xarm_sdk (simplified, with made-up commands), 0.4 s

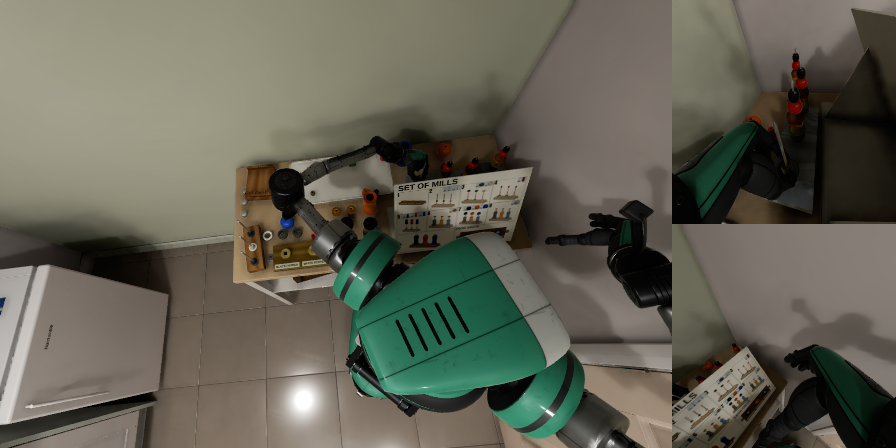R 328 -108 439, 16 52 -84, 87 -47 -13, 96, tips 15 -12 123, 21 106 124, 4 106 125, -13 107 122, -28 104 102. L 463 267 92, -14 -44 -89, -96 29 0, 7, tips 16 -30 124, 16 -60 126, 7 -44 66, -10 -42 59, -22 -40 53. Base. Camera -104 110 1070, 24 28 -93, 59 -80 -9
right.set_servo_cartesian([327.9, -108.4, 438.6, -171.3, -32.2, 56.8])
right.set_gripper_position(850)
right.move_thumb(15.0, -12.0, 123.1)
right.move_index(21.1, 105.6, 124.2)
right.move_middle(3.9, 106.3, 125.3)
right.move_ring(-12.5, 106.7, 121.6)
right.move_little(-28.2, 104.4, 102.2)
left.set_servo_cartesian([463.2, 267.4, 91.9, 179.8, -27.4, -106.7])
left.set_gripper_position(63)
left.move_thumb(15.6, -30.0, 124.3)
left.move_index(15.7, -60.0, 125.6)
left.move_middle(6.8, -44.4, 65.7)
left.move_ring(-10.5, -42.0, 58.7)
left.move_little(-21.9, -40.3, 53.1)
base.move(0.0, 0.0, 0.0)

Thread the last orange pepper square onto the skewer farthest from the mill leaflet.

right.set_servo_cartesian([328.0, -108.3, 438.7, -171.3, -32.2, 56.8])
right.move_thumb(14.9, -12.0, 123.1)
left.set_servo_cartesian([460.0, 308.6, 105.5, 181.4, -26.0, -112.3])
left.set_gripper_position(193)
left.move_thumb(15.5, -18.0, 124.3)
left.move_index(15.6, -73.4, 125.7)
left.move_middle(6.8, -43.4, 70.7)
left.move_ring(-10.5, -40.0, 61.7)
left.move_little(-21.9, -40.3, 55.1)
